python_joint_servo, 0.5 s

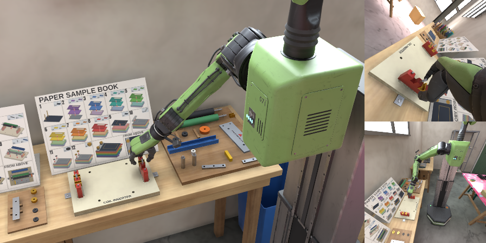R joints -41 56 95 -22 46, 288 -495 72, 2 -28 -96, 100 -2 3, 22, tips 15 21 124, 15 73 125, 7 43 73, -10 40 65. Torso joints 890. Base. Camera 507 618 1052, -26 -77 -58, -94 33 -1
arm.servo_j([-0.717, 0.971, 1.662, -0.381, 0.795])
arm.gripper.move(0.022)
arm.move_thumb(0.015, 0.021, 0.124)
arm.move_index(0.015, 0.073, 0.125)
arm.move_middle(0.007, 0.043, 0.073)
arm.move_ring(-0.010, 0.040, 0.065)
torso.move(0.890)
base.move(0.000, 0.000, 0.000)

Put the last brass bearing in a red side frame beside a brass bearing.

arm.servo_j([-0.950, 1.342, 1.885, -0.638, 1.308])
arm.move_index(0.015, 0.072, 0.125)
arm.move_middle(0.006, 0.043, 0.074)
arm.move_ring(-0.010, 0.040, 0.066)
